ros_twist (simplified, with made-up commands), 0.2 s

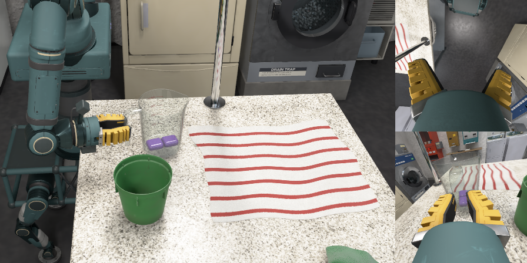R 220 -544 115, 97 24 -9, 25 -97 0, 18. L 393 -18 460, 0 0 -100, 0 100 0, 87. Camera 239 -1486 848, 14 77 -62, 99 -13 6

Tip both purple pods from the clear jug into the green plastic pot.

right_twist: {linear: {x: -0.001, y: -0.002, z: 0.003}, angular: {x: 0.00, y: 0.00, z: 0.00}}
right_gripper: {position: 0.007}
left_twist: {linear: {x: 0.000, y: 0.000, z: 0.000}, angular: {x: 0.00, y: 0.00, z: 0.00}}
left_gripper: {position: 0.087}
